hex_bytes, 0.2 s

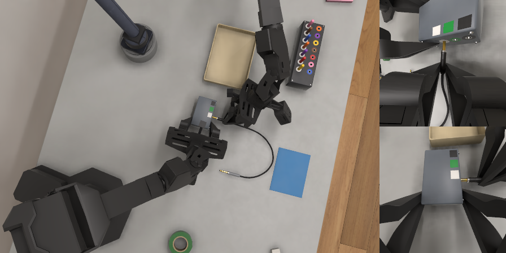R 28 855 108, 14 79 60, 97 1 -25, 50. L 100 855 115, -49 76 -44, 23 59 77, 7. Camera 1683, 0 99 12, 100 0 0

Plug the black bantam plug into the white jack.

8007FF8007F58048144F98528058128017FB80AF5C
